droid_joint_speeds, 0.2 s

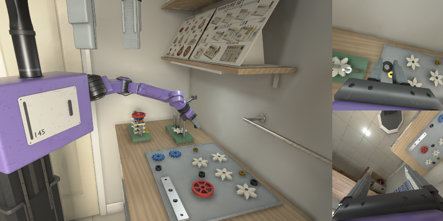R joints 157 -1 16 49 48 -139 67, 508 -165 581, 0 0 -100, 0 100 0, 94. L joints 115 106 56 110 27 70 42, 458 614 158, 47 44 -77, 68 -73 1, 29. Torso joints 834. Base. Camera 702 -415 572, -37 88 -30, 92 39 1

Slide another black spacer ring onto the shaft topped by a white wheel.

[0.00, 0.00, 0.00, -0.01, 0.00, -0.01, 0.01, 0.00, -0.06, 0.64, 0.51, 0.03, 0.42, -0.03, -1.04, 0.99, 0.000, 0.000, 0.000, 0.00]
